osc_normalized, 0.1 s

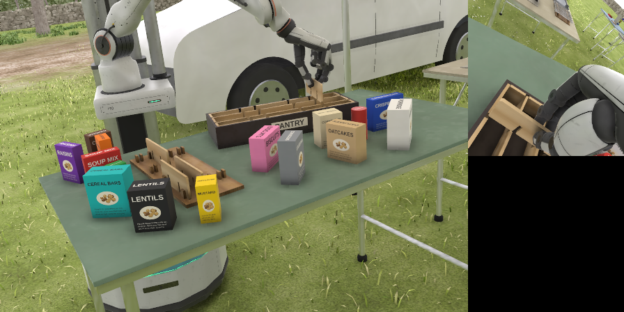R 470 628 145, 1 4 -100, 5 100 4, 1, tips 21 54 176, 33 76 178, 9 75 178, -14 61 80, -31 59 72. Base. Camera 1948 50 491, -92 17 -34, 23 97 -12

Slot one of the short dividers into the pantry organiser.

[-0.004, 0.015, -0.012, 0.005, -0.002, 0.021, 1.00, 0.000, 0.000, 0.000, 0.000, 0.000, 0.000, 0.000, 0.000, 0.000, 0.000, 0.000, 0.000, 0.000, 0.000, 0.000, 0.000, 0.000, 0.000]
